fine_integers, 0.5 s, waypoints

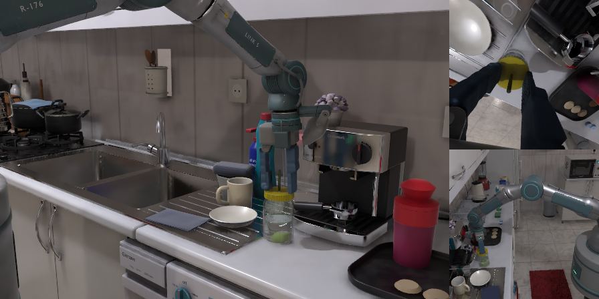R 732 -184 132, 3 -7 -100, 32 -94 8, 42. Camera -115 -745 439, 73 65 -21, 67 -74 0
73175,-18398,13233,30255,4975,206,4165

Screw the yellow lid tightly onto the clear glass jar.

73170,-18441,16051,30158,5107,228,8174
